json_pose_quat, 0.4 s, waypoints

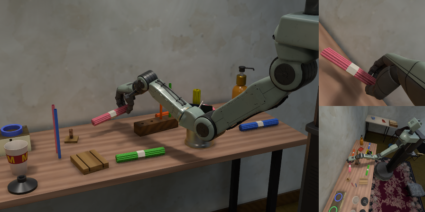R 882 102 99, 31 -13 -94, 95 2 31, 28, tips 19 32 148, 31 79 150, 9 80 150, -13 45 71. Camera -665 1116 814, 73 -58 -36, -62 -79 0
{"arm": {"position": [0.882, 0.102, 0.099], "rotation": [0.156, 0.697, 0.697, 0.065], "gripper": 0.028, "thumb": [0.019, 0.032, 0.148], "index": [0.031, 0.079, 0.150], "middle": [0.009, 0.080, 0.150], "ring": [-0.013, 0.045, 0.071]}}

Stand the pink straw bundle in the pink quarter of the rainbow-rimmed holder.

{"arm": {"position": [0.797, 0.065, 0.185], "rotation": [0.283, 0.550, 0.780, 0.091], "gripper": 0.013, "thumb": [0.020, 0.046, 0.145], "index": [0.030, 0.071, 0.148], "middle": [0.008, 0.073, 0.147]}}
